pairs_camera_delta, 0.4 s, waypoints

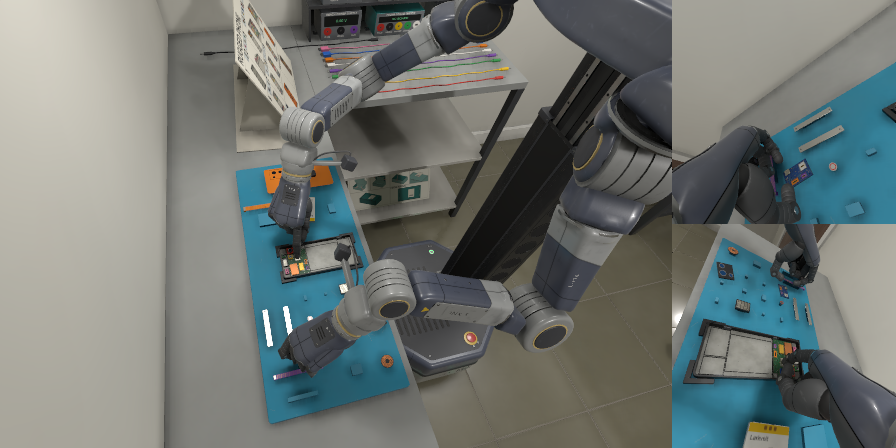R -82 11 825, -1 45 89, -27 86 -43, 0, tips 33 78 94, 30 109 122, 5 40 64, -10 37 59, -22 38 55. L -46 234 676, -6 57 82, 92 -28 26, 17, tips 17 -25 107, 17 -69 108, 6 -44 74, -10 -41 66, -21 -39 60. Base. Camera 1518, 5 -57 -82

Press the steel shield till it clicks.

R: position x=+0 y=+6 z=+12 rotation rx=+2.3 ry=+0.8 rz=+0.1 thumb thumb_x=+0 thumb_y=+0 thumb_z=+0 index index_x=-2 index_y=+1 index_z=-1 middle middle_x=+0 middle_y=-1 middle_z=+0 ring ring_x=+0 ring_y=+0 ring_z=+0 little little_x=+0 little_y=+0 little_z=+1 | L: position x=-5 y=+4 z=+13 rotation rx=-0.3 ry=+0.0 rz=+0.6 grip=+1 thumb thumb_x=+0 thumb_y=+0 thumb_z=+0 index index_x=+0 index_y=+0 index_z=+0 middle middle_x=+0 middle_y=+0 middle_z=+0 ring ring_x=+0 ring_y=+0 ring_z=+0 little little_x=+0 little_y=+0 little_z=-1 | base forward=+0 left=+0 turn_left=+0.1
